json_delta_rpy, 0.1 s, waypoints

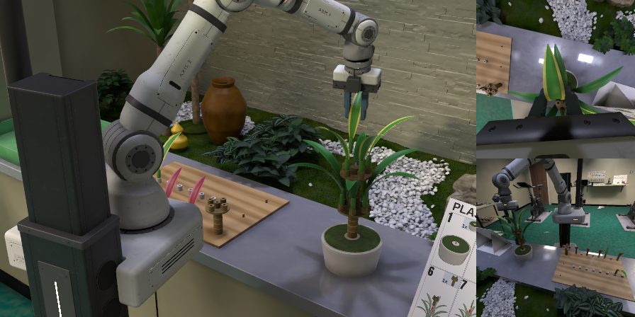R 570 -324 392, 9 2 -100, 10 -100 -1, 29. Base. Camera -988 -831 999, 80 44 -41, 47 -88 -2

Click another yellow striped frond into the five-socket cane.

{"arm": {"position": {"x": -17.0, "y": -15.0, "z": 2.9}, "rotation": {"roll": 0.1, "pitch": -0.4, "yaw": 0.5}, "grip": 0.00}, "base": {"forward": -0.3, "left": 0.0, "turn_left": 0.0}}
